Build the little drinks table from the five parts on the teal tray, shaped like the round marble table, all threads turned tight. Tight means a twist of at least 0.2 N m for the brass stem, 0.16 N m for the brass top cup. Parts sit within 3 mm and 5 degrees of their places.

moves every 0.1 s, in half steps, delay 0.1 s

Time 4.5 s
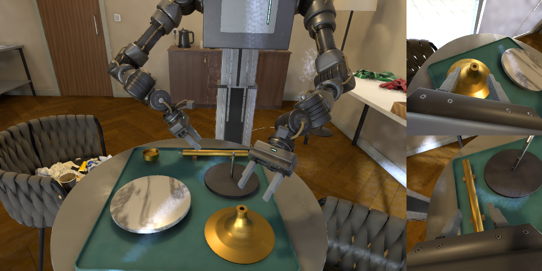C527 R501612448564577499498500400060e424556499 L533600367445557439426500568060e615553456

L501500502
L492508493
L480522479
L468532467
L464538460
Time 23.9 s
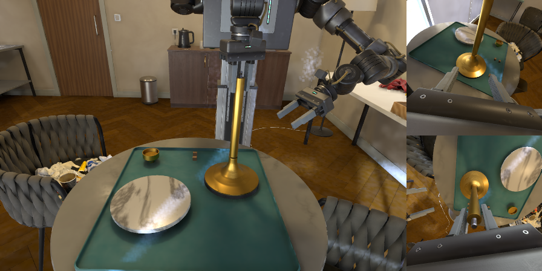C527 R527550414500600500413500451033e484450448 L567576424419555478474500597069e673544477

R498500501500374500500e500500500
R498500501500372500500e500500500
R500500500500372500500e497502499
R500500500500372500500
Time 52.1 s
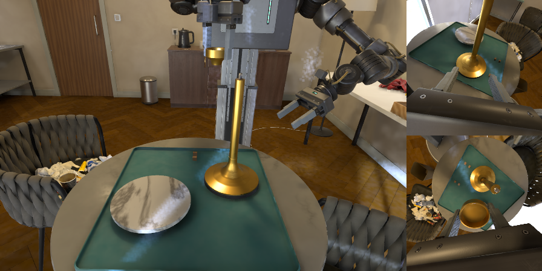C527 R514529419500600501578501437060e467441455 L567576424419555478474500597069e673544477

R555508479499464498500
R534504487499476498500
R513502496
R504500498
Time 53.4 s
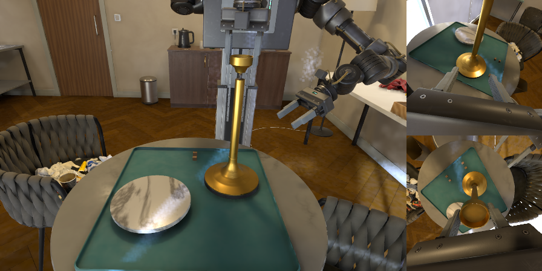C527 R527533413499600500593501462060e481443452 L567576424419555478474500597069e673544477

R498510501
R498510501
R498512501
R500512500
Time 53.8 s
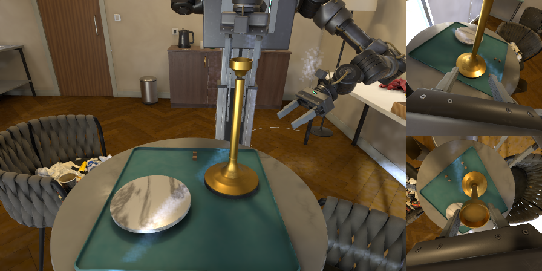C527 R527535414500600500593501463060e481445451 L567576424419555478474500597069e673544477

R498508501
R497498499
hold
hold
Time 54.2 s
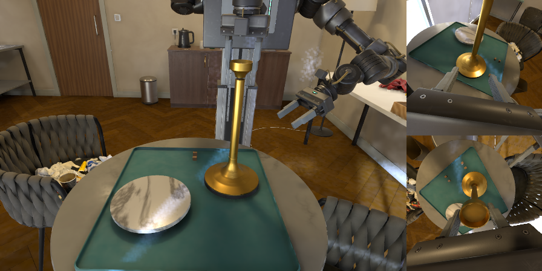C527 R528536414500600500593500462060e481445451 L567576424419555478474500597069e673544477

hold
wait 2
R497498499500550500505
R497498499500600500500
R497498499500624500500
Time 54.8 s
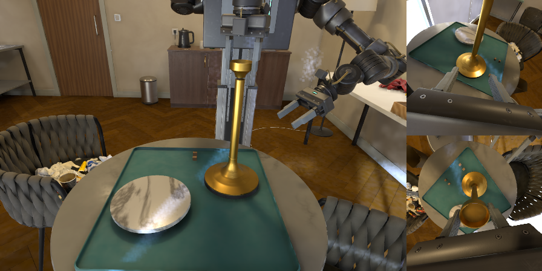C527 R528536414500600500582500443060e480446450 L567576424419555478474500597069e673544477

R496498500500628500500e494514492
R496498502500628500500e494508496
R496498502501628502500e501498502
R496498502501628502500e503500501
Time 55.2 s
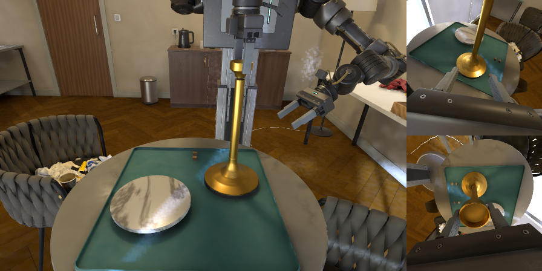C527 R528536413500600500508500400060e479450448 L568577424419555478474500597069e673544477

R496498504501628502500e501498502
R496498504501628502500e499502498
R496498506501628502500e500498500
R498498505500628500500e503496501
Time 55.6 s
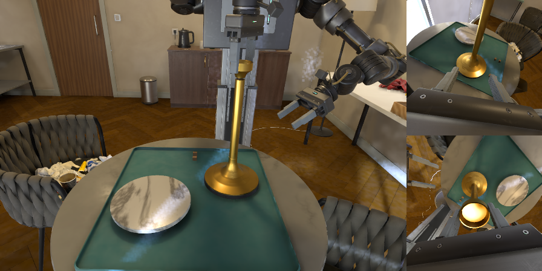C527 R527536413500600500427500431059e479450448 L567577424419555478474500597069e673544477

R500498504500628500500e503500501
R500498504501628502500e503498501
R500498504501626502500e502502499
R500498504501626502500e503498501
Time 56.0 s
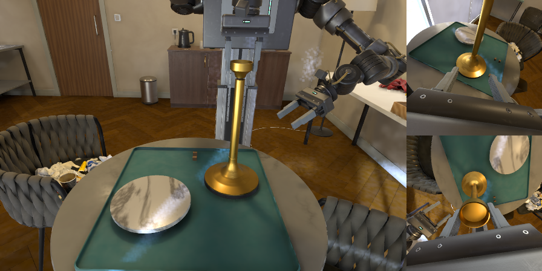C527 R527536413500600500401500515059e479450448 L567576424419555478474500597069e673544477

R500498504500626500500e503498501
R500498504501626502500e503498501
R500498504501626502500e502502499
R501498502501628502500e504500500
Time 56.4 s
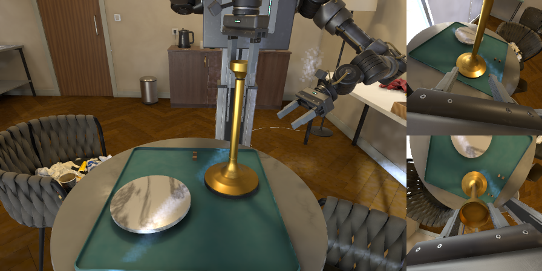C527 R527536413500600500449500586059e479450448 L567577424419555478474500597069e673544477

R501498502500628500500e504498500
R501498502500628500500e502500499
R501498502500628500500e503496501
R501498502500626500500e503498501
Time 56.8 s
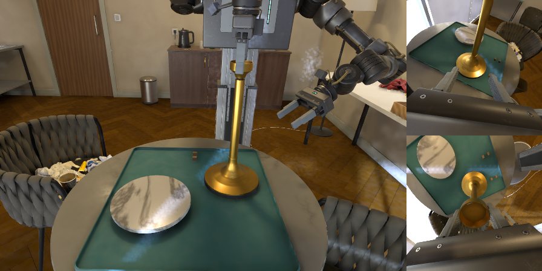C527 R527536413500600500535500593059e479450448 L567576424419555478474500597069e673544477

R501500502500612500510e504494503
R501500502500530500507
R501500502500436500500
R500500500500384500500e513474513
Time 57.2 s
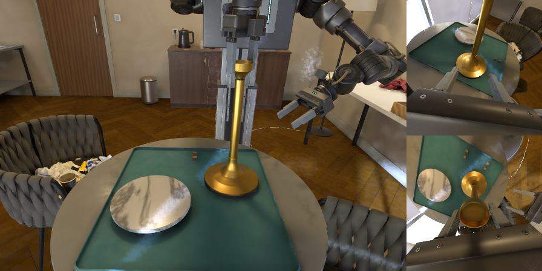C527 R527536414500600500573500568068e479449449 L567576424419555478474500597069e673544477

R497498499500374500500
R498498501500372500500
R499498503500372500500e517472516
R501500502500374500500
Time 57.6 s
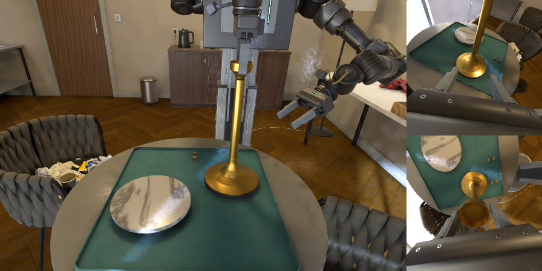C527 R527536414500600500493500600066e481444451 L567576424419555478474500597069e673544477

R500500500500374500500
R500500500502374499500e507490505
R500500500502372499500e500500500
R500500500499372498500e496504497
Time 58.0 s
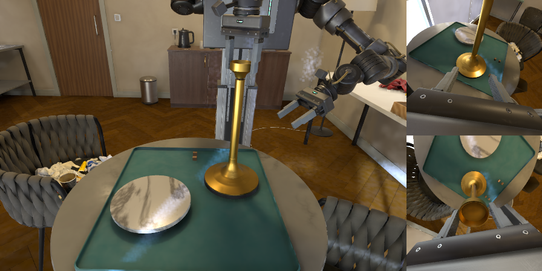C527 R527536414499600501418499558066e485440454 L567576424419555478474500597069e673544477

R498500501499372498500
R498500501500372500500e500498500
R500498500500372500500e499502498
R500500500500374500500e499502498
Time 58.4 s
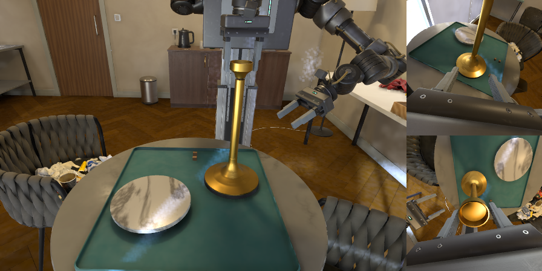C527 R527536414500600501408500462066e484440454 L567576424419555478474500597069e673544477

R500500500500372500500e498500501
R500500500500374500500e497502499
R500500500502374499500
R500500500502372499500e501498502
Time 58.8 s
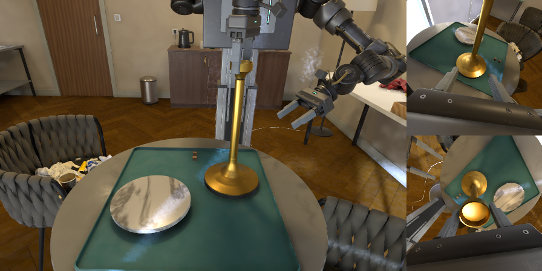C527 R527536414499600501472500404066e485440454 L567576424419555478474500597069e673544477

R500498500499372498500e495502498
R500500500499372498500e496500500
R498500501500372500496e500500500
R498500501500374500500
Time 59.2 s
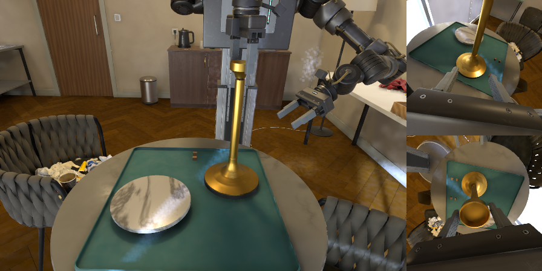C527 R527536413500600500549500413066e484440454 L567576424419555478474500597069e673544477

R501498502502382499500
R501498502500422500500
R501498502500468500500
R500500500500494500500
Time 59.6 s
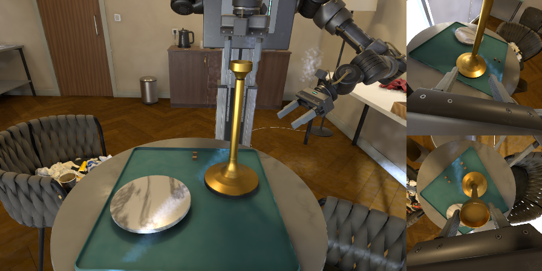C527 R527536414500600500593500462062e486437455 L567576424419555478474500597069e673544477

hold
hold
hold
hold
R498500501500550500494
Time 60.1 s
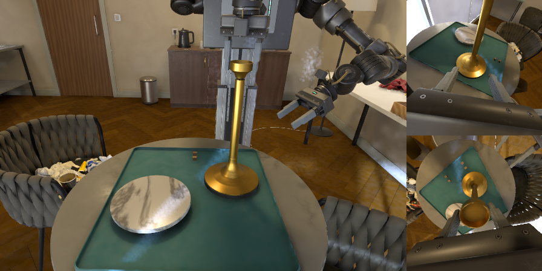C527 R527536414500600500593501463062e486437455 L567576424419555478474500597069e673544477

R498500501500600500500
R499500498500626500500
R497500499501628502500
R496500500500626500500
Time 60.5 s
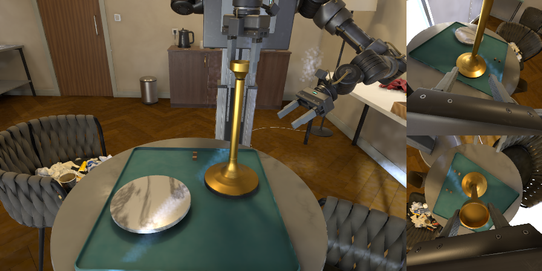C527 R528536414500600501559500420060e484441453 L567576424419555478474500597069e673544477

R496500502500626500495
R496500502501628502500
R495500503501628502500
R496500504501626502500
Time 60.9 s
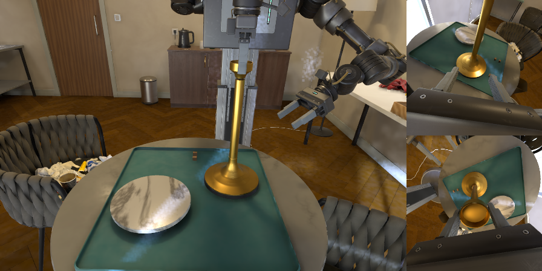C527 R528536413500600500474500403060e480446450 L567577424419555478474500597069e673544477

R496500504501628502500e491520491
R496500504501628502500e498506496
R498500505500628500500e500500500
R498500505501628502500e501498502
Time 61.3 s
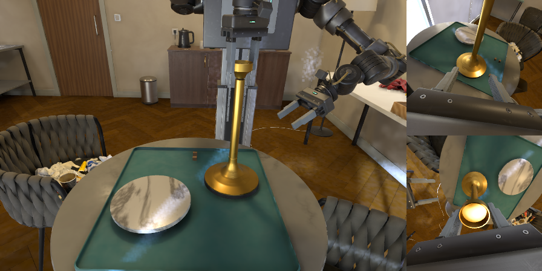C527 R528536413500600500409500459060e479450448 L567577424419555478474500597069e673544477

R498500505501628502500e503498501
R499500507501626502500e500500500
R499500507501626502500e503498501
R501500506501628502500e503500501
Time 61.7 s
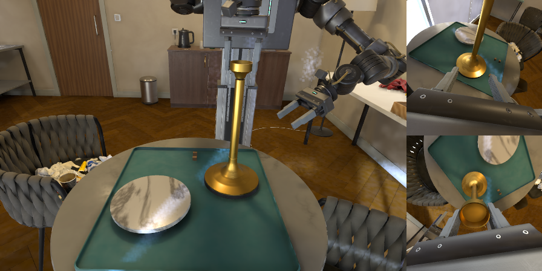C527 R527536413500600500411500546060e478450448 L567576424419555478474500597069e673544477

R501500506501628502500e504498500
R503500505501626502500e504504498
R502500504503626501500e504500500
R502500504502628499500e503498501
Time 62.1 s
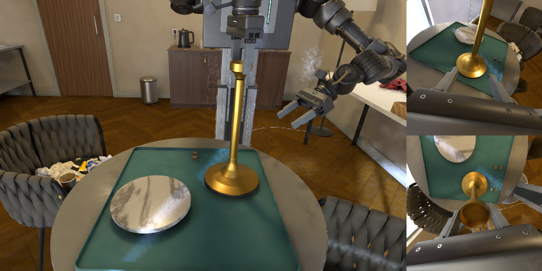C527 R527536413499600500492500600060e478450448 L567577424419555478474500597069e673544477

R504500503500628500500e502500499
R504500503500626500500e503498501
R503500501500610500510
R503500501500528500506e504494503
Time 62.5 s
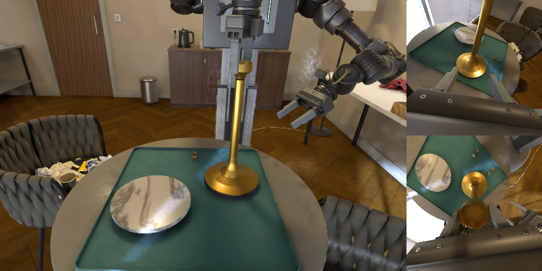C527 R527536414499600500572500569060e479450448 L567577424419555478474500597069e673544477

R502500499502436499500
R502500499502384499500
R500500500500374500500e512472514
R498500501499372498500
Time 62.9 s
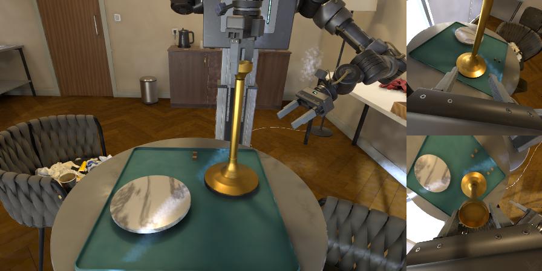C527 R527536414500600501548499588066e480448449 L567576424419555478474500597069e673544477

R498500501499372498500
R499500503500372500500e517472516
R500498500500372500500
R500498500500372500500e512484510
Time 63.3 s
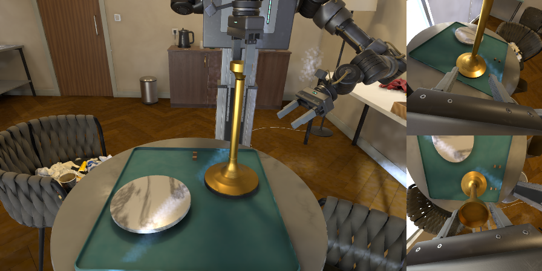C527 R527537414500600500461500592066e483442452 L567576424419555478474500597069e673544477

R500500500500374500500e501496502
R500502500500372500500
R500500500502374499500e501498502
R500498500502372499500e497502499
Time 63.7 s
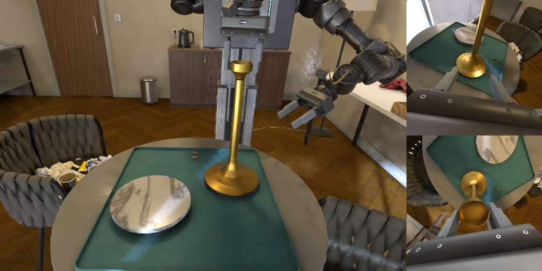C527 R527537414499600500404499527066e485440454 L567576424419555478474500597069e673544477

R500498500501372497500e496502500
R500500500499372498500e497502499
R498500501499374498500e497502499
R498500501500372500500e501498502
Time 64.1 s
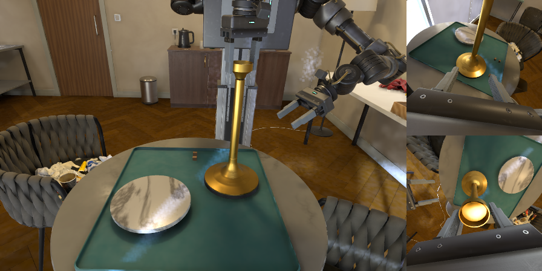C527 R527536414500600501426500433066e484440454 L567576424419555478474500597069e673544477

R498500501500372500500e503498501
R501500502500372500500e500500500
R503500501500374500500e500500500
R500500500500372500500e499502498
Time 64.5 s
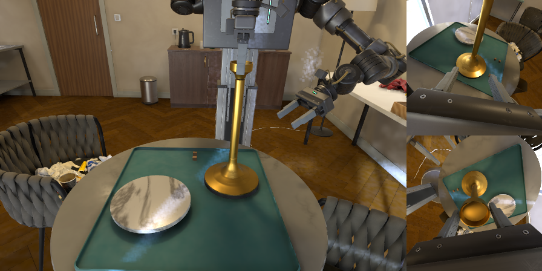C527 R527536414499600500495500400066e484440454 L567576424419555478474500597069e673544477

R499500498502372499496
R500500500502374499500
R500500500500380500500
R501498502499422498500
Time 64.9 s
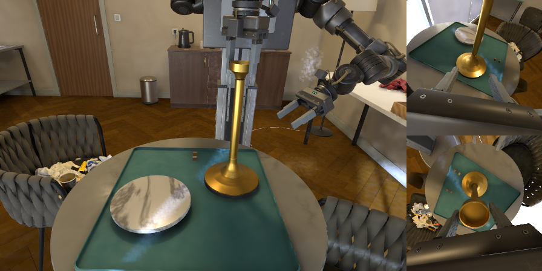C527 R527537413499600501574501433063e486439455 L567576424419555478474500597069e673544477

R498498501500468500500
R497500499500494500500
hold
R500500500
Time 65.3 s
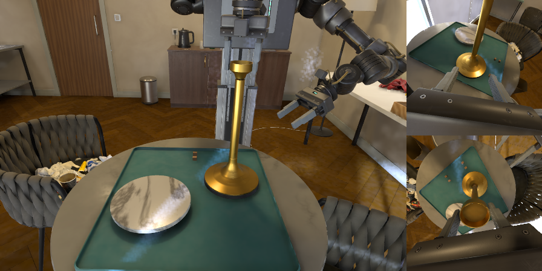C527 R527536414499600500593501463062e487437456 L567576424419555478474500597069e673544477

hold
hold
hold
R500500500500550500494
R500500500500600500500
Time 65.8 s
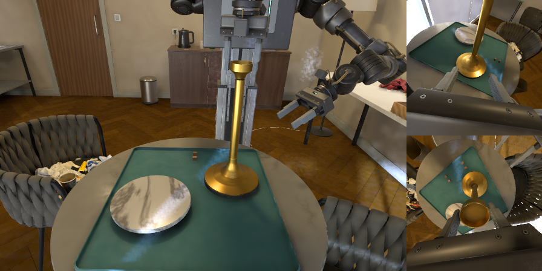C527 R527536414500600500593501463062e487437456 L567576424419555478474500597069e673544477

R498500501500624500500
R498500501500626500500
R498500501500626500495
R496500502500628500500
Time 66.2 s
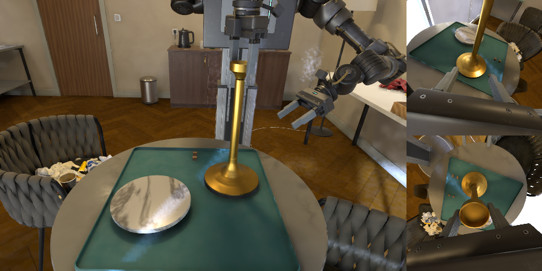C527 R528536413500600500541500409060e484441453 L567577424419555478474500597069e673544477

R496500502500626500500
R496500502500628500500
R497500504500630500500e490522489
R497500504501630502500
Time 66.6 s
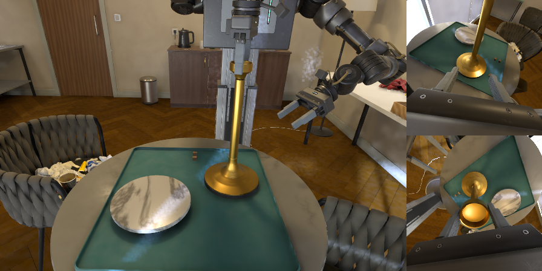C527 R528536413500600500455500411060e480447450 L568577424419555478474500597069e673544477

R497500504501628502500e496516493
R498500505501626502500e497510495
R498500505501626502500e499504498
R498500505501626502500e500502500
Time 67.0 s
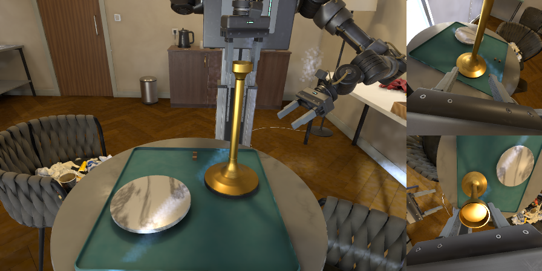C527 R527537413500600500402500481060e479450448 L567577424419555478474500597069e673544477

R498500505501626502500e503498501
R500500504501628502500e502502499
R500500504501626502500e505496502
R500500504501628502500e504500500
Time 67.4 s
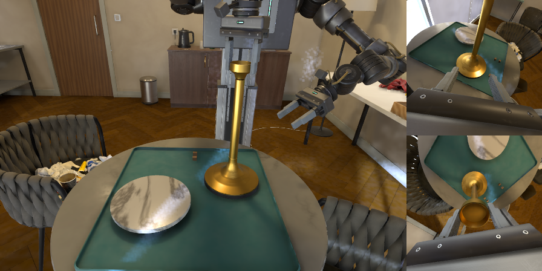C527 R527537413500600500424500565060e478450448 L567576424419555478474500597069e673544477

R502500504501626502500e504498500
R502500504501628502500e505496502
R502500504500626500500e503500501
R502500504500628500500e502502499
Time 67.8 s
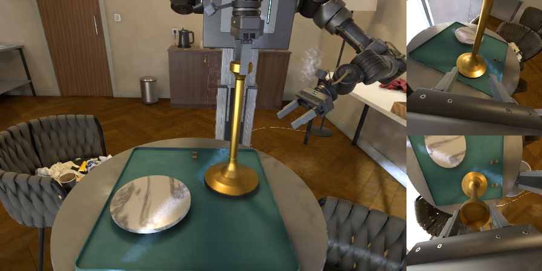C527 R527537413500600500503500600060e479450448 L567576424419555478474500597069e673544477

R501500502502628499500e499504498
R501500502500610500510e503496501
R501500502500526500506e508484507
R500500500502438499500
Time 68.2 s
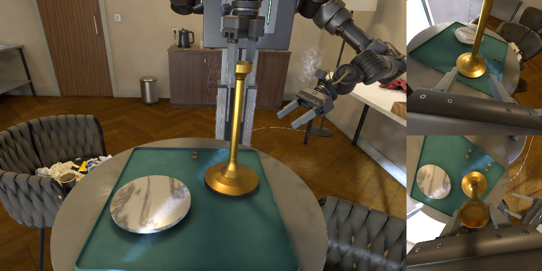C527 R527537414499600500577500563060e479450448 L567576424419555478474500597069e673544477

R500500500502386499500e513474513
R500500500500374500500
R501500502500372500500
R501498502499372498500e516472514
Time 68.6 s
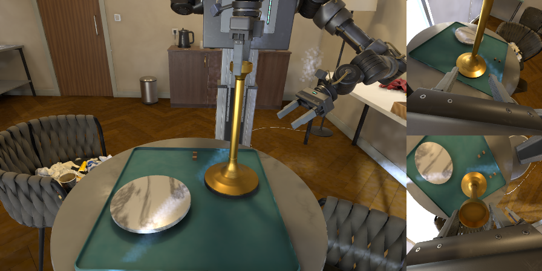C527 R527537414499600500527500596066e481445451 L567577424419555478474500597069e673544477

R500498500501372497500
R498500501500372500500e509484509
R498500501500374500500
R500500500500374500500e504496503
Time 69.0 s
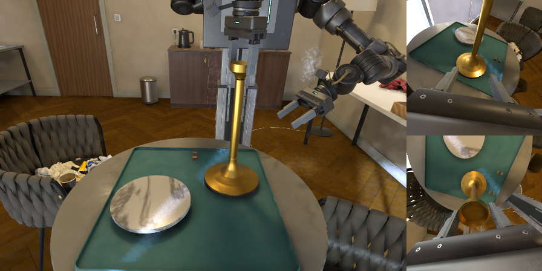C527 R527537414500600501441499581066e484441453 L567576424419555478474500597069e673544477

R500500500500374500500e499502498
R500500500499374498500e497502499
R500500500501372497500e498500501
R500500500500372500500e499502498
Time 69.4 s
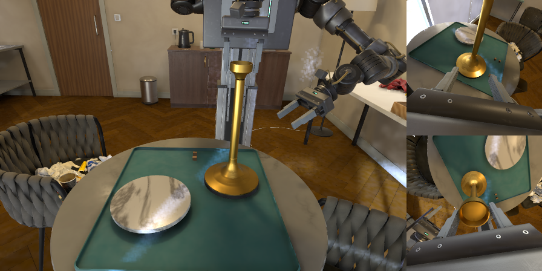C527 R527537414500600500400500506066e484440454 L567576424419555478474500597069e673544477

R500498500500372500500
R500500500500374500500e501498502
R500500500500372500500e497504499
R500500500500372500500e496504497
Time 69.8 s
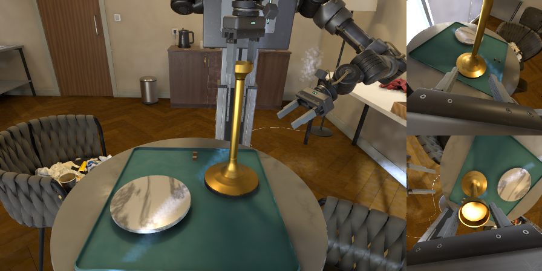C527 R527537414499600500433500425066e485440454 L567576424419555478474500597069e673544477

R498500501502372499500e500498500
R498500501502374499500e497502499
R500500500500372500500
R500500500499372498496e501498502
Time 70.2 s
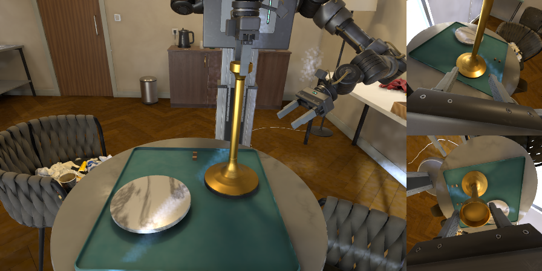C527 R527537414499600501517501401066e484440453 L567576424419555478474500597069e673544477

R500498500500372500500
R500498500502382499500
R500498500500422500500
R498500501500468500500
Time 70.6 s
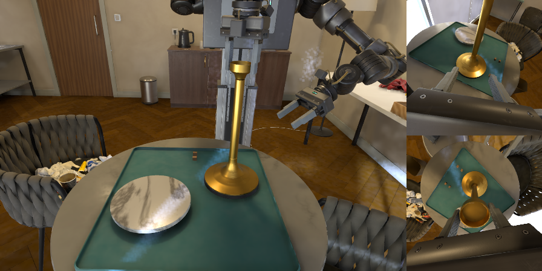C527 R527537414500600501590501457062e487438455 L567576424419555478474500597069e673544477

R500500500
hold
R500500500
hold
hold
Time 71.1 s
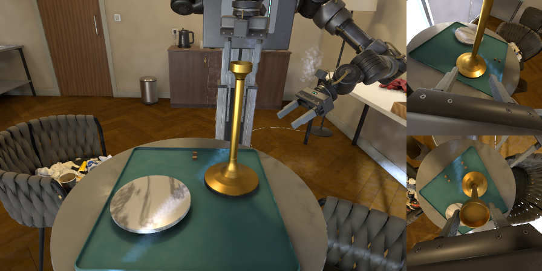C527 R527537414499600500593501463062e487437455 L567576424419555478474500597069e673544477

R500500500500550500494
R500500500500600500500
R498500501500624500500
R498500501500626500500
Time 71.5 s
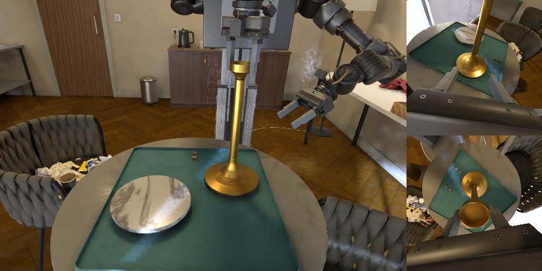C527 R528537414500600500568501427060e485439454 L567576424419555478474500597069e673544477

R498500501500626500500
R496500502500628500495
R496500502500628500500
R496500502501628502500
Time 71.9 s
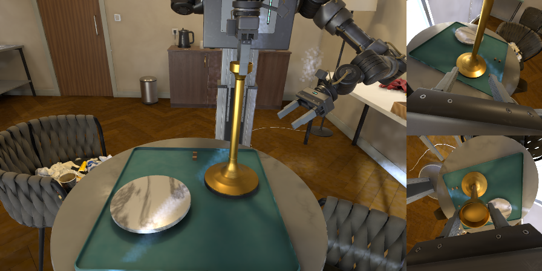C527 R528537413500600500474500403060e480446450 L567577424419555478474500597069e673544477

R497500504501626502500
R497500504500626500500
R497500504500628500500e496508496
R497502504500628500500e502500499
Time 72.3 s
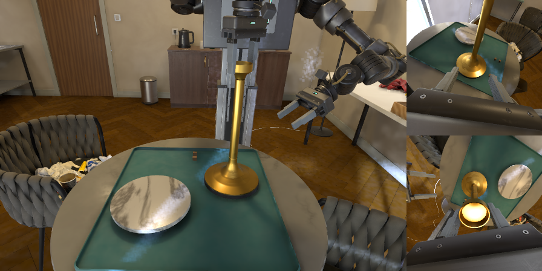C527 R527537413500600500408500460060e478451448 L567577424419555478474500597069e673544477

R500500504501626502500e505496502
R500500504501628502500e503498501
R500502504501626502500e502502499
R500502504501626502500e504500500
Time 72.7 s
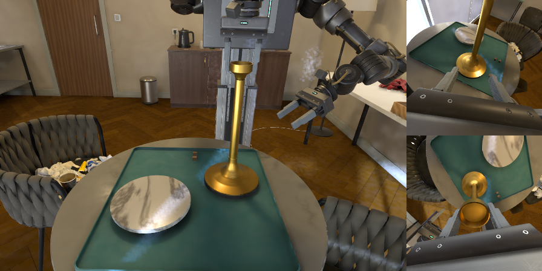C527 R527537413500600500411500546060e478450448 L567577424419555478474500597069e673544477

R500502504501628502500e502502499
R500502504501628502500e503498501
R500502504501626502500e502502499
R500502504501626502500e503498501
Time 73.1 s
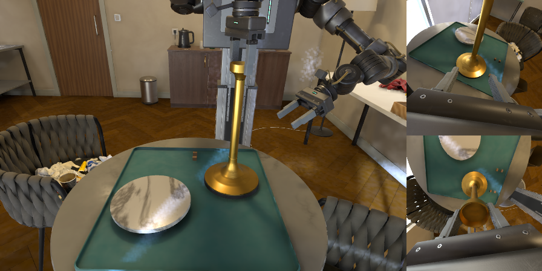C527 R527537413500600500470500595060e478450448 L567576424419555478474500597069e673544477

R502502504502628499500e503498501
R501502502502626499500e503500501
R501502502500626500500e502504499
R501502502500612500510e502502499
